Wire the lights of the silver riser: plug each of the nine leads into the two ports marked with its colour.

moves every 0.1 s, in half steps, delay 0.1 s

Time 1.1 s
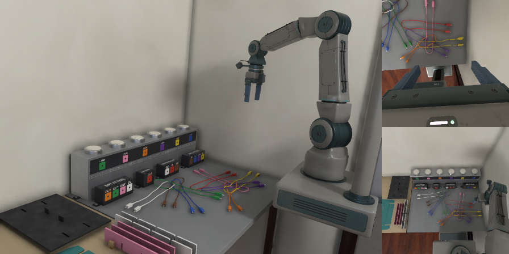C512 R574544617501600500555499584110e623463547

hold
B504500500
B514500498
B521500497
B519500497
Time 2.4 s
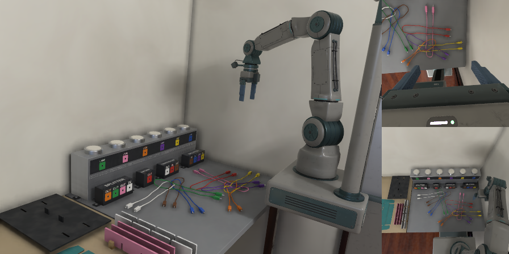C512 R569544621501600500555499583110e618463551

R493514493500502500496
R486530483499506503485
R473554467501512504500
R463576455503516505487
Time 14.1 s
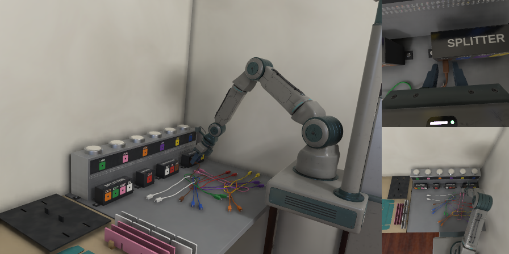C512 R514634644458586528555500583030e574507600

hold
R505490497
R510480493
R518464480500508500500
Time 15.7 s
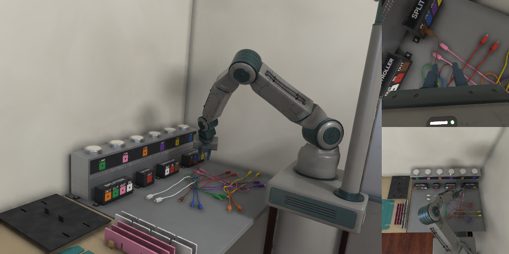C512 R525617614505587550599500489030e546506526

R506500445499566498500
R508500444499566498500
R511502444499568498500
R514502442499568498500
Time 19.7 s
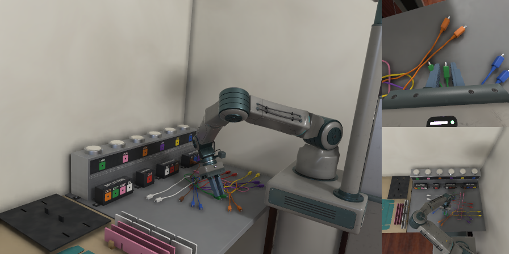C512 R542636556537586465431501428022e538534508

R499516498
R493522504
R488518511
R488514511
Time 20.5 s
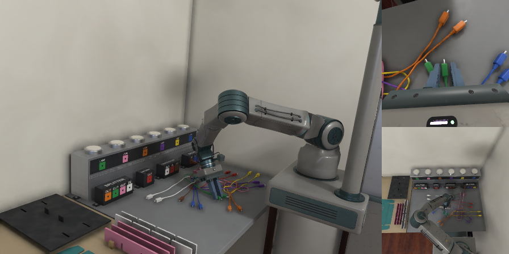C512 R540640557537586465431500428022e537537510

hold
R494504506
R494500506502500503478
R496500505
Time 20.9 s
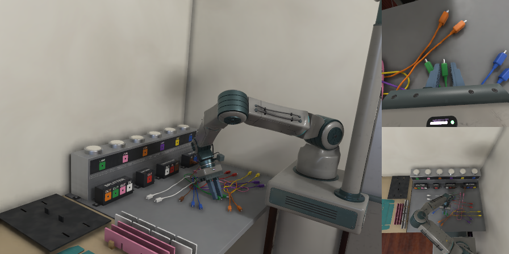C512 R540640557537586465431500428022e537537510

hold
R502500499
R502498499500498500500
R500490500e502500492
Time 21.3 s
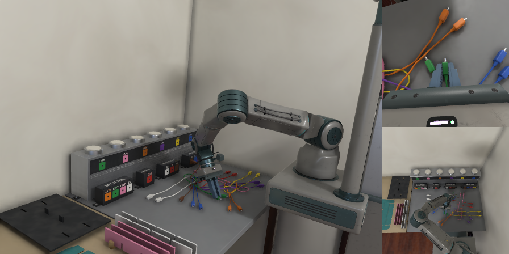C512 R540640558536587465431500428012e537536510

R499474498500496500500
R495450496500488500500
R491428494500474500500
R483412490500456500500
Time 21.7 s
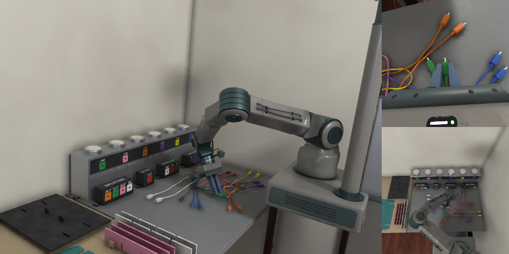C512 R539634557537587467434500425012e538533508

R479404483500442500500e542448448
R476400482502434499500
R476398482502432499500
R474398484500432500500
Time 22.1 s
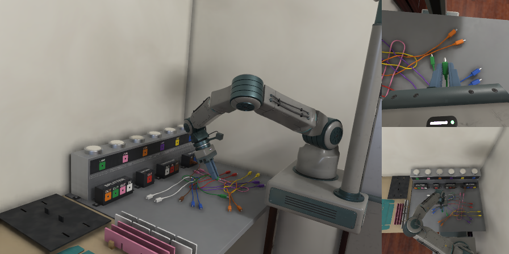C512 R535615554547587484467500406012e547521498

R474400484500432500500
R474400484500432500500
R474400484500432500500e561448469
R476400482502432499500
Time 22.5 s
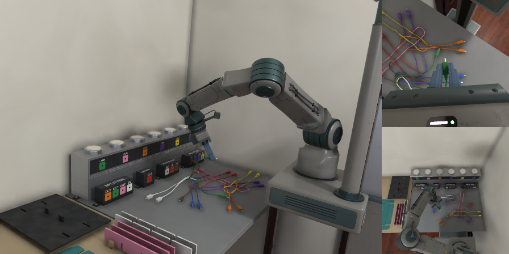C512 R529593551549587508517500401012e559508490

R475400481502432499500
R478396481500434500500
R480390482500436500500
R485386478500436500500
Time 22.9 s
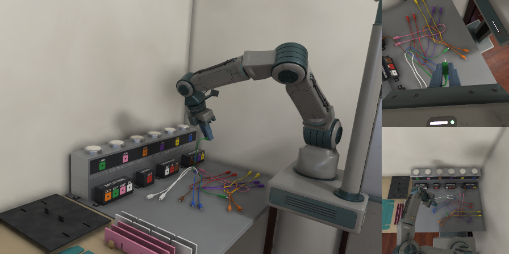C512 R523572547539587531562500421012e573496486

R488380475500438500500
R490378475500440500500
R490376475500440500500e580444528
R492376474500440500500
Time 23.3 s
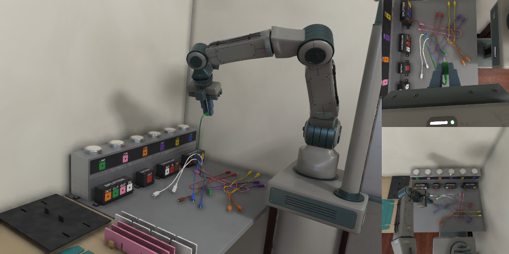C512 R520546542521587545590500457012e591482489

R491376472500440500500
R490378475500440500500
R492378477500440500500
R490376475500440500500
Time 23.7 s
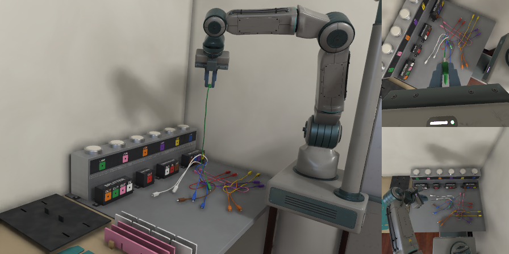C512 R518520536500587550600500500012e606472499

R489376473501440502500
R489378473501440502500
R492378474500438500500
R490382475500440500500
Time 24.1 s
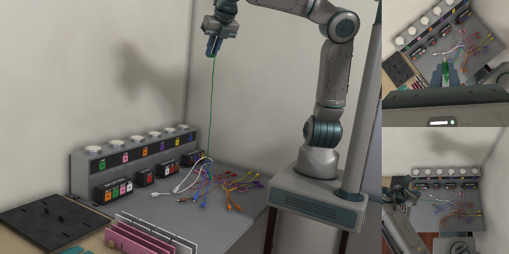C512 R516494530478587545590500543012e614465513

R488398472500444500500
R484448465500454500500
R479502461500466500500
R472558459500476500500
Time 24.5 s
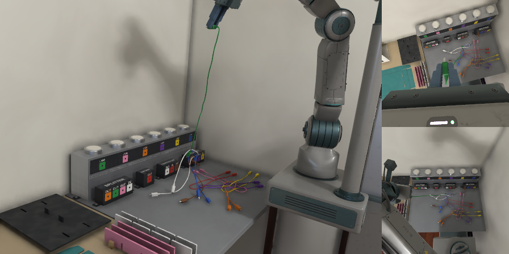C512 R514474524463587533566500575012e612464519

R470596455500484500500e517498503
R470616452500488500500e514500495
R472616451498490501500e506502484
R470616452498490501500
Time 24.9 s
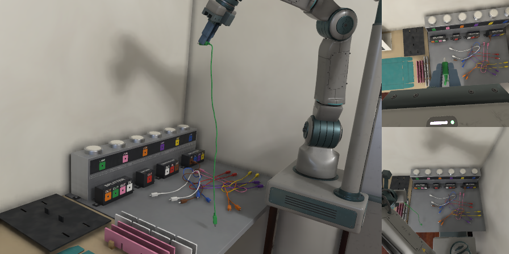C512 R508491515459587528555499583012e614464519

R470616455498488501500
R469616458500490500500
R468614466500492500500
R462614483
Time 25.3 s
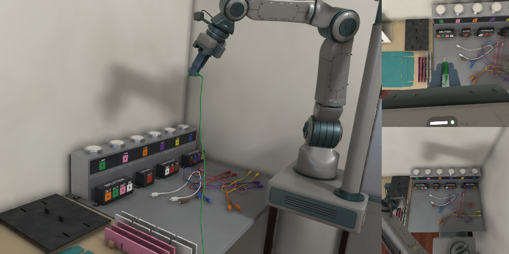C512 R501516506457587524548500587012e613466511

R457614500
R454614517498502501500
R452614525e444536453
R450616526499504503500e436542456
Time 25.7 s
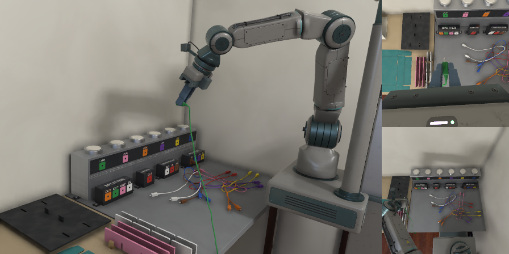C512 R493540504456587524547500588012e604471501

R450616526501504502500e429544463
R450614526500504500500e425546471
R451614528498504501500
R450614526498504501500
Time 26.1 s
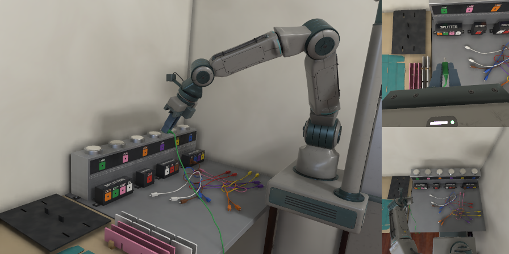C512 R482564510457587525549499587012e590480493

R450614526500504500500
R452616525
R452616525498502501500
R454614524498504501500
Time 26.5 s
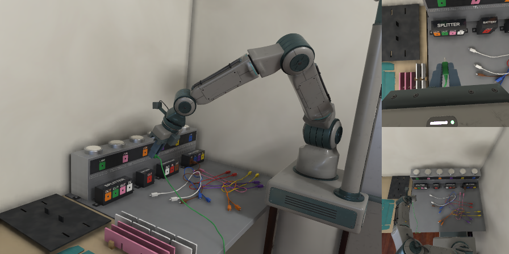C512 R472589515458587526551499586012e573493491

R455614523
R456614520500502500500
R457608522501502502500
R458598524
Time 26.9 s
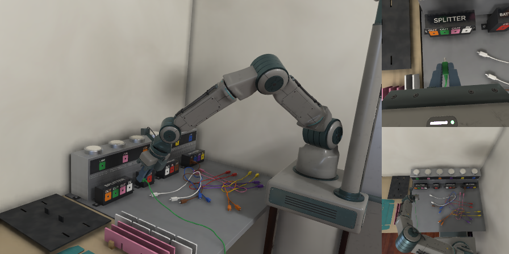C512 R463613520458587527553500585012e557510492

R461584521498502501500
R470560516
R481536511
R491516504
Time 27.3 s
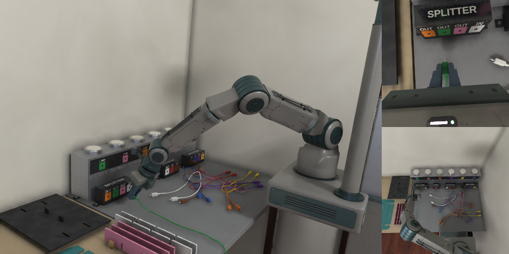C512 R455631524458587527555500584012e547525495

hold
hold
hold
hold
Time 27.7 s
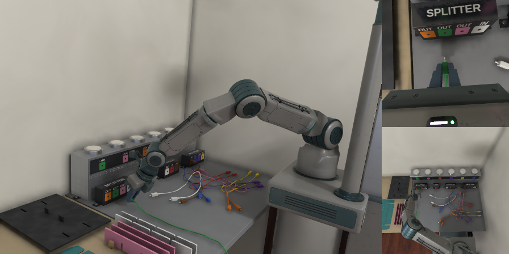C512 R453634525458587527554500584012e545527496

hold
hold
hold
hold
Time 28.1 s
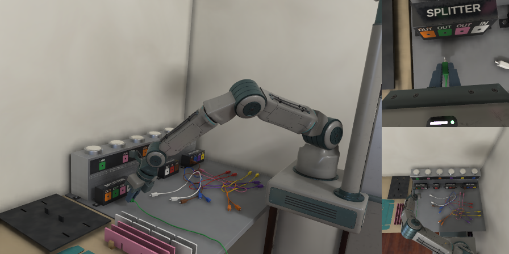C512 R454633525458587527554500584012e546527495

hold
hold
hold
hold
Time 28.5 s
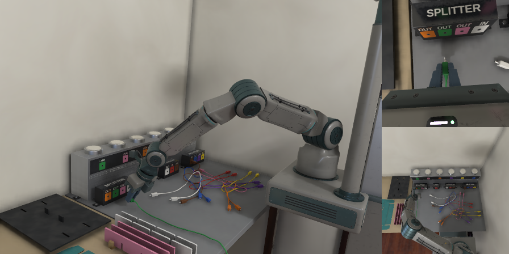C512 R454633525458587527554500584012e546527495

hold
hold
hold
R490500510
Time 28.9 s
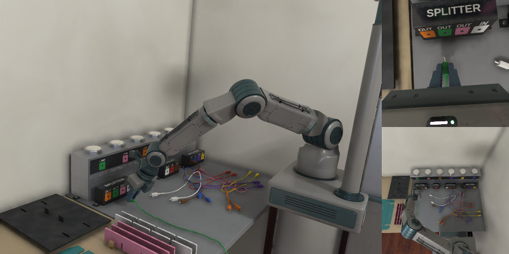C512 R454633525458587527554500584012e546527495

R477500520
R465500531
R459498535501502502500
R461498531
